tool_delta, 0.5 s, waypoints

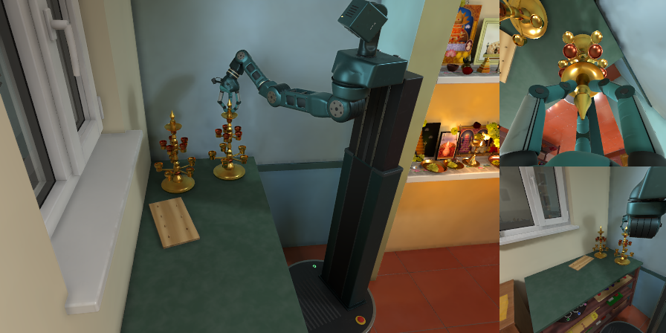R -76 654 1625, 0 100 0, 87 0 49, 22, tips 0 -20 153, 17 10 152, -16 9 153. Base. Camera 1019, 2 51 86, 100 -3 0

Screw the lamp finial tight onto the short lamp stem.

R501500501500500611498t500500499i500500500m500500499 B500500500
